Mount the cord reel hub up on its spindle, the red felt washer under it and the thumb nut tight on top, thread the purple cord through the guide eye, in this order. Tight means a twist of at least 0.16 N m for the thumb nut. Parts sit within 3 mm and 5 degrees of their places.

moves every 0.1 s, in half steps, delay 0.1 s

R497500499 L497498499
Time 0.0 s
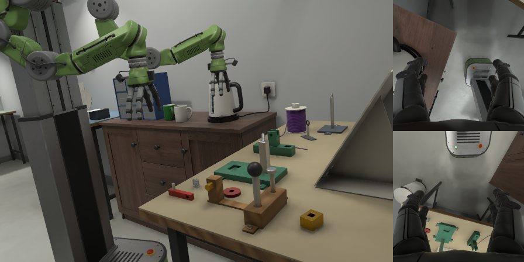C512 R452531498500600500531500595126t518426647i518574647m482574647r482426647e376483499 L524531596500600500469500405126t518574647i518426647m482426647r482574647e448484594

B503500496
B509501487
B518502475
B527503463
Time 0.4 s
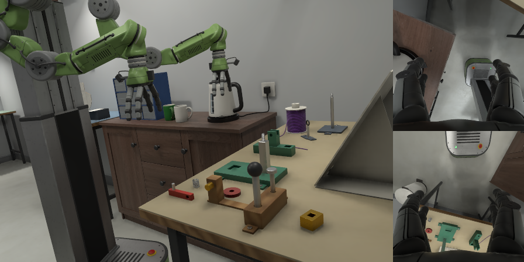C512 R452531496500600500533500594126t518426647i518574647m482574647r482426647e377484498 L527531592500600500467500406126t518574647i518426647m482426647r482574647e451484592

B535503452
B541503442
B547503435
B551503429
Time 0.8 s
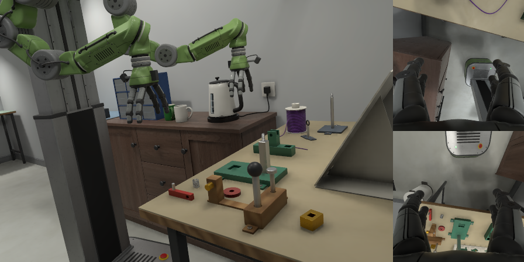C512 R459531480500600500548500588126t518426647i518574647m482574647r482426647e384484494 L547531563500600500452500412126t518574647i518426647m482426647r482574647e470484577

B553503426
B552503425
B552503427
B550503430
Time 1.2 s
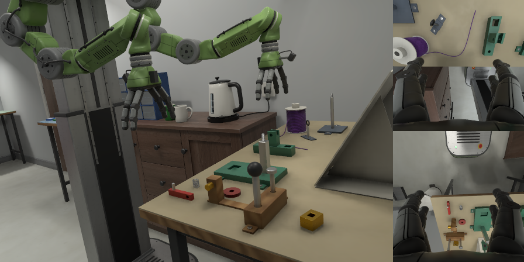C512 R463531454500600500566500575126t518426647i518574647m482574647r482426647e392484486 L568532515500600500434500425126t518574647i518426647m482426647r482574647e495484548

B545503436
B539503444
R495496503 B533503454
B525503465
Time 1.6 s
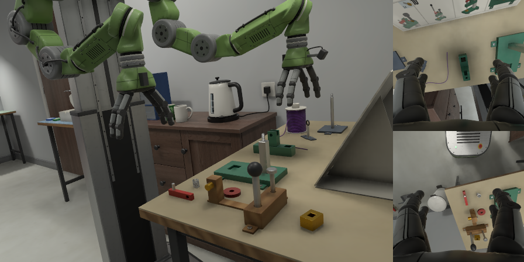C512 R462532433500600500579500561126t518426647i518574647m482574647r482426647e398483478 L576532474500600500421500439126t518574647i518426647m482426647r482574647e511484518

B516502477
B507501489
hold
hold
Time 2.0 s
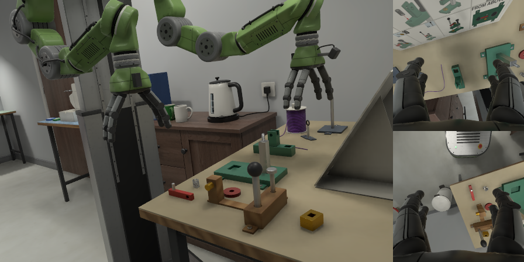C512 R460531427500600500583500556126t518426647i518574647m482574647r482426647e400483475 L577532461500600500417500444126t518574647i518426647m482426647r482574647e515484506

hold
hold
hold
hold
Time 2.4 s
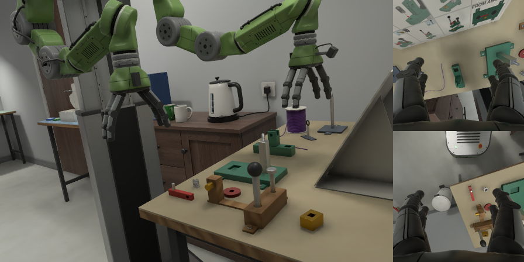C512 R460531428500600500583500556126t518426647i518574647m482574647r482426647e400483474 L576531462500600500417500444126t518574647i518426647m482426647r482574647e515484506

R497498502e500502500 Le500502500
Re500506500 L496494505e502508499
Re502512496 Le502512496
Re506512494 Le504512495
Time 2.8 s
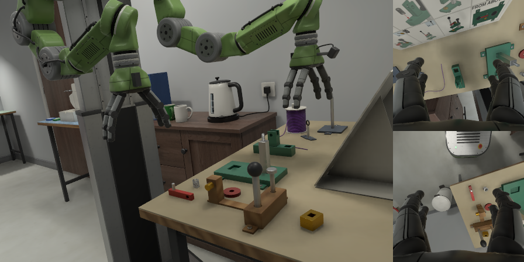C512 R460531428500600500583500556126t518426647i518574647m482574647r482426647e400484474 L576531461500600500417500444126t518574647i518426647m482426647r482574647e515485506

Re506508494 Le504508495
Re504504495 Le502504496
R500498500e502502496 Le502502496
Re502502496 Le501502497
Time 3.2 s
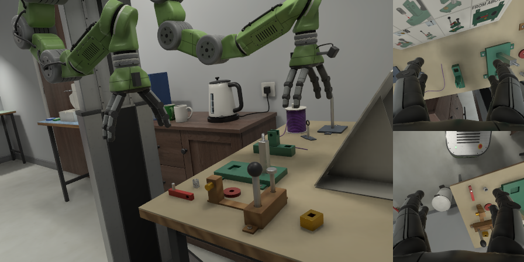C512 R460531428500600500583500556126t518426647i518574647m482574647r482426647e401486474 L577531461500600500417500444126t518574647i518426647m482426647r482574647e516487505

hold
hold
hold
hold
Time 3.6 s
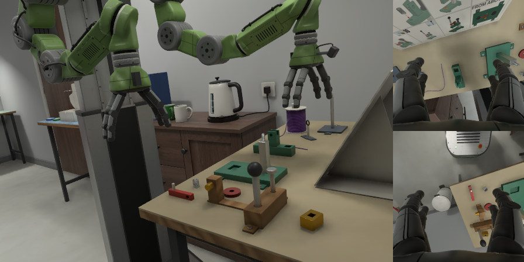C512 R460531428500600500583500556126t518426647i518574647m482574647r482426647e401486474 L576531461500600500417500444126t518574647i518426647m482426647r482574647e516487505

hold
hold
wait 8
R504498481500504500500 L477498491504516502500t500495500i500505500m500505500r500495500
R509498459500510500500 L454500477508534505500t500490500i500510500m500510500r500490500
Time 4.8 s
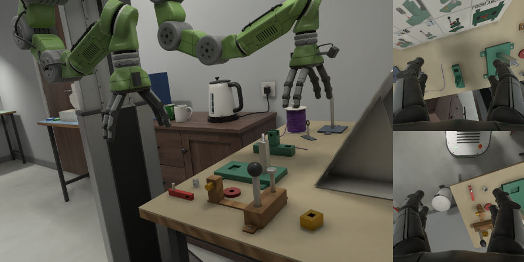C512 R460531427500600500583500556126t518426647i518574647m482574647r482426647e401486474 L576531461500600500417500445126t518574647i518426647m482426647r482574647e516487505

R510500437500516500500 L429500460515552505500t500488500i500512500m500512500r500488500
R507500422499520498500 L409500449520570506500t500490500i500511500m500511500r500489500
R496500415499524498500 L393500443522580505500t500493500i500511500m500511500r500489500
R485498417500524500500 L387502441524582501500t500495500i500510500m500510500r500490500
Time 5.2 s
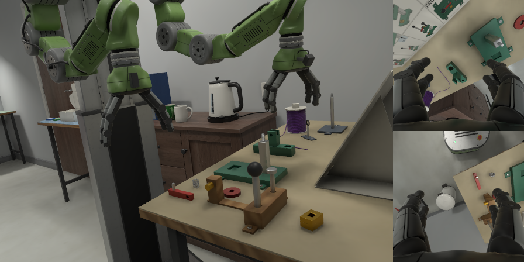C512 R463531412500600501589500545126t518426647i518574647m482574647r482426647e408486466 L559531452499599513401501487104t518560647i518440647m482440647r482560647e510486501

R473498420500522500500 L385502442525584498500t500495500i500504500m500504500r500496500
R462498425497522499500 L385502442523584495500t500494500i500504500m500504500r500496500
R453498433497524499500 L390500446521580492500t500502500i500505500m500505500r500495500
R446498437497524499500 L398500451520574490500t500493501i500519500m500519500r500481500
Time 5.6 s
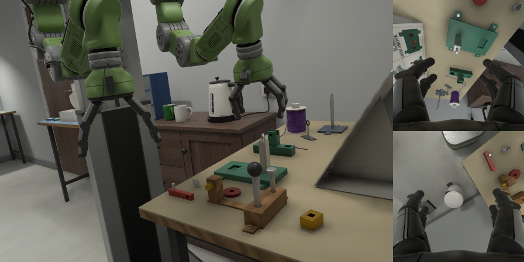C512 R456531395500600501596500528126t518426647i518574647m482574647r482426647e413486457 L535532440516595527413501549090t518554647i518447647m482447647r482553647e498486494

R437498445497522499500 L422500462514556491500t500499500i500501500m500501500r500499500
R431498454498522501500 L449502476507538493500t500493500i500506500m500506500r500494500
R425498464498522501500 L475500490502520496500t500500499i500491499m500491499r500509499
R425498474498522501500e479494497
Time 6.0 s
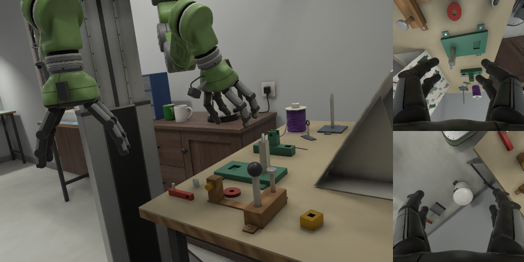C512 R442531383501600501599499511126t518426647i518574647m482574647r482426647e411486451 L520532432533591526438500579079t518550647i518455647m482455647r482545647e488489491

R436498489498518501500 Li500494500m500494500
R453498497498512501500 Lr500503500
R474500500 Li500499500m500499500
Le501456502
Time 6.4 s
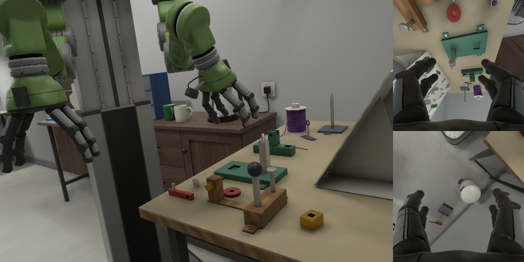C512 R429531380501600500600499500126t518426647i518574647m482574647r482426647e407485452 L520532432533591526439500579086t518551647i518449647m482449647r482551646e487490491

hold
hold
hold
hold
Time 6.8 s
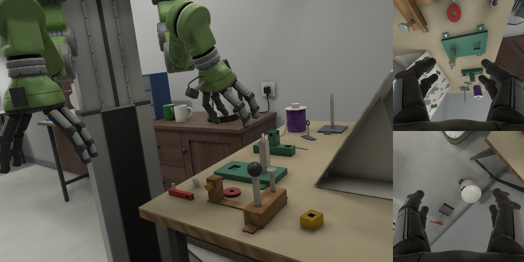C512 R429531379500600500600500500126t518426647i518574647m482574647r482426647e406485452 L520532432533591526438500579086t518551647i518449647m482449647r482551646e487490491

R499496506 L499498506
hold
hold
hold
hold
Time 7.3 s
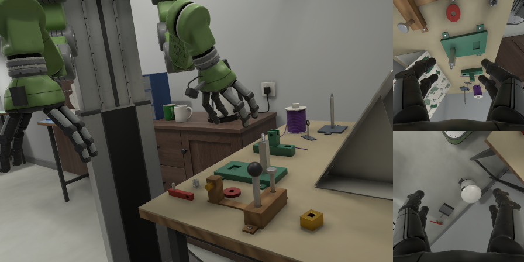C512 R429531380500600500600500500126t518426647i518574647m482574647r482426647e406485452 L520532432533591526439500579086t518551647i518449647m482449647r482551646e487490491

R501506502e502506496 L499506503e502506499
R502520503e502520496 L500520504e502520499
R500534504e501534497 L500536504e502536499
R499546503e501544497 L501546502e501546497
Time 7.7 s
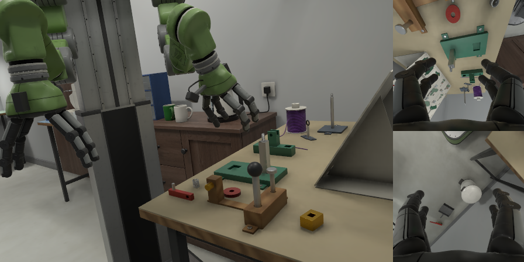C512 R429534380500600500600500500126t518426647i518574647m482574647r482426647e406487452 L520535432533591526438500579086t518551647i518449647m482449647r482551646e487492491

R499552503e501548497 L501550502e501548497
R501548502e501548497 L501548502e501546497
R499542503e501544497 L499544503e501546497
R499538503e501542497 L499540503e501544497
